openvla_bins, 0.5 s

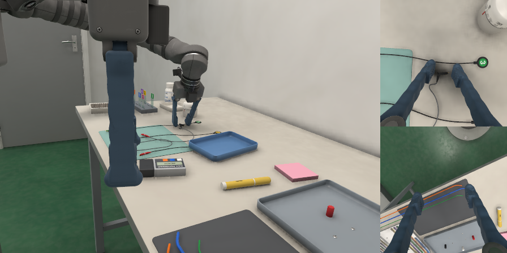R -73 27 308, -4 95 31, -19 -31 93, 85. L -32 -20 1030, -19 77 61, 92 -8 37, 34. Camera 320, 5 -95 -31

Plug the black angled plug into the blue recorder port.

128 128 128 128 128 128 174 128 129 128 128 125 127 70
